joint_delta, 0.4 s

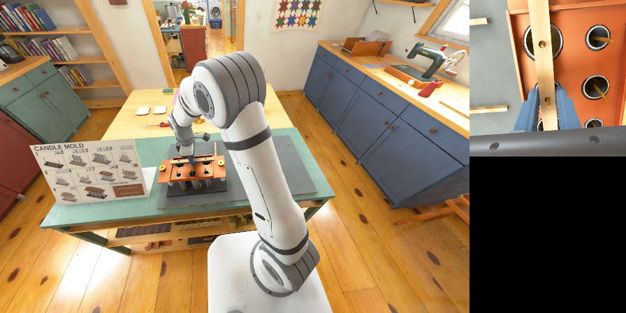R joints -33 28 105 0 47 124, 497 279 166, 0 0 -100, -100 1 0, 20. Torso joints 511. Base. Head -7 49. Camera 1 140 739, 65 -8 -75, -12 -99 0

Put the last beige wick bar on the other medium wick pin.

R500496500500504500508 B500500500 E501500
